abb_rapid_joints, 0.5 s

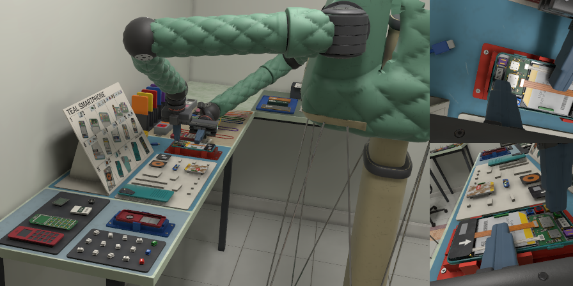R joints 38 61 -78 107 147 -37 73, 566 -166 45, -1 95 -30, 100 2 1, 0. L joints 86 14 -119 101 79 -50 1, 642 -137 59, 0 -20 -98, -100 -1 0, 0. Torso joints 830. Base. Camera 93 1714 723, 20 -92 -33, -97 -23 7
T_ROB_R: MoveAbsJ [38.4,60.6,-78.1,107.4,146.8,-36.8,72.7], vmax, fine, tool0;
T_ROB_R: g_MoveTo 0.0;
T_ROB_L: MoveAbsJ [86.2,14.4,-118.5,101.2,78.9,-50.1,1.4], vmax, fine, tool0;
T_ROB_L: g_MoveTo 0.0;
Set_torso [829.9];
Set_base [0.0,0.0,0.0];

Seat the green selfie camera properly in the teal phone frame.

T_ROB_R: MoveAbsJ [39.5,60.4,-80.1,107.1,144.4,-35.6,74.7], vmax, fine, tool0;
T_ROB_L: MoveAbsJ [86.1,14.0,-118.3,100.4,79.4,-50.2,0.6], vmax, fine, tool0;
T_ROB_L: g_MoveTo 0.4;
Set_torso [828.4];
